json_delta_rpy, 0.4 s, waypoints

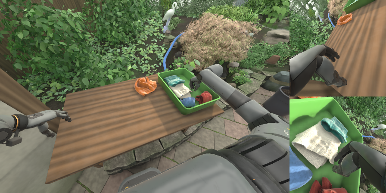R 532 -586 58, -14 -17 -98, 99 0 -14, 12, tips 17 32 124, 25 61 124, 6 61 124, -14 62 121. L 471 301 123, 1 0 -100, -76 65 0, 69, tips 16 -4 124, 27 -90 125, 6 -90 125, -16 -90 121. Base. Camera 125 -27 580, 64 -23 -73, -33 -94 0

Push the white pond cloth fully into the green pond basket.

{"right": {"position": {"x": -0.4, "y": 0.9, "z": -18.2}, "rotation": {"roll": 0.6, "pitch": 0.1, "yaw": -0.1}, "thumb": {"thumb_x": 0.0, "thumb_y": 0.1, "thumb_z": -0.1}, "index": {"index_x": 0.3, "index_y": 0.0, "index_z": -0.6}, "middle": {"middle_x": 0.0, "middle_y": -0.5, "middle_z": -0.3}, "ring": {"ring_x": -0.2, "ring_y": -0.1, "ring_z": 0.0}}, "left": {"position": {"x": 0.9, "y": -0.2, "z": 0.2}, "grip": 0.73, "thumb": {"thumb_x": 0.1, "thumb_y": -0.3, "thumb_z": 0.0}, "index": {"index_x": -0.2, "index_y": 0.5, "index_z": 0.0}, "middle": {"middle_x": 0.0, "middle_y": -0.2, "middle_z": 0.0}, "ring": {"ring_x": 0.2, "ring_y": 0.3, "ring_z": 0.0}}}
